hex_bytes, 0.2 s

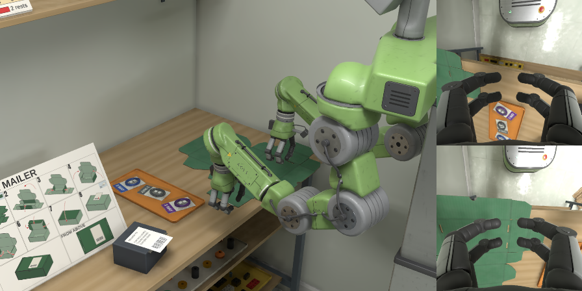R 231 969 1710, -6 99 -10, -54 -12 -84, 24, tips 18 -20 131, 18 20 131, -18 20 131, -18 -20 131. L 59 967 1441, 14 97 21, -53 25 -81, 24, tips 18 20 131, 18 -20 130, -18 -20 130, -18 20 130. Base. Camera 1091, 1 47 88, 100 -3 0

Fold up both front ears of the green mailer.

7FA7E48087F8802800CF48008008008008008008008008008008008007F77E880D7F8802800CF380080080080080080080080080080080080083B5F97B9
